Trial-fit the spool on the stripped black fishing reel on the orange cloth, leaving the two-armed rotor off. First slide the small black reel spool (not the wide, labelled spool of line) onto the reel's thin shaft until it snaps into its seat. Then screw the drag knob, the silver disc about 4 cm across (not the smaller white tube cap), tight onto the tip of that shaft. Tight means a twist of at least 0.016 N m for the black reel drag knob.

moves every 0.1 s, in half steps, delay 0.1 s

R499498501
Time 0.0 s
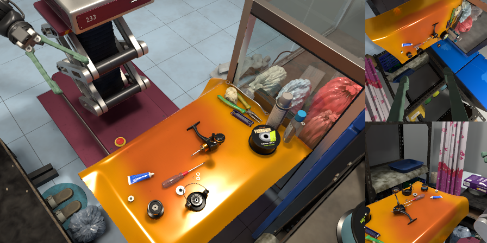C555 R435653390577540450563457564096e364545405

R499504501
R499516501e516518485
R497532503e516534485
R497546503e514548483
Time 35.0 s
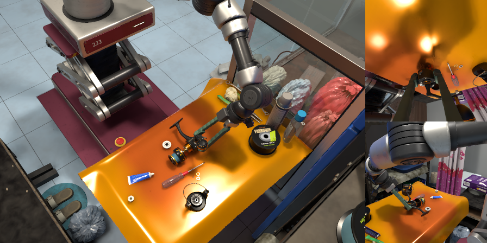C555 R526721381445583493522507403041e527623456

hold
R492496497
R486498491
R482498487500500497500
R483494489503500494500
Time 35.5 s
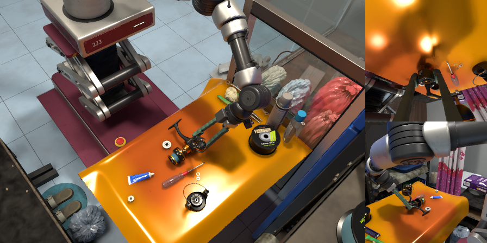C555 R524721380445583493522507403041e527623455

R486486491509500489500
R489480494514500483500
R490478496516500482500
R490478493516500482500
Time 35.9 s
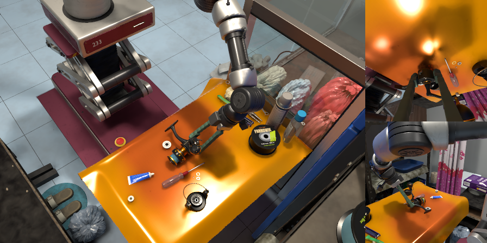C555 R521719378453588499523511403041e527617452

R490480493517500480500
R487480493517500480500
R487480493516500482500
R487482493516500482500
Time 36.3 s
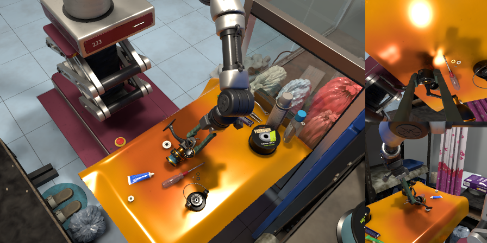C555 R519715376468594512526521406041e524604441

R486482491517500480500
R486484491517500480500
R486486491517500480500
R485486490516500479500
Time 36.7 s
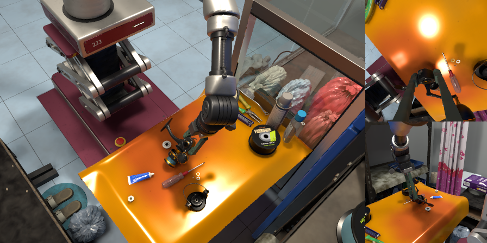C555 R517711374482595524530528409041e519597429

R485486490516502479500
R483488491517500480500
R483490491517500480500
R483492491517500480500
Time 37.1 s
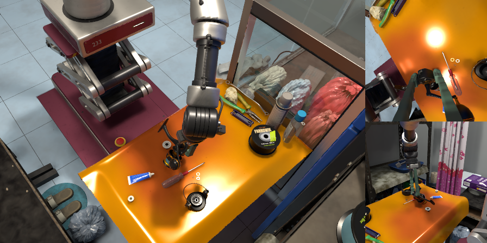C555 R513709371497593535535534413041e511593417

R483494491516500482500
R486496494513500485500
R492496497
hold
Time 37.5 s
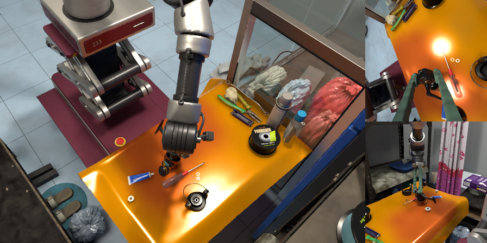C555 R511707369508589545539538417041e505593408

R499500504500500500500
hold
R497496503
R497476503
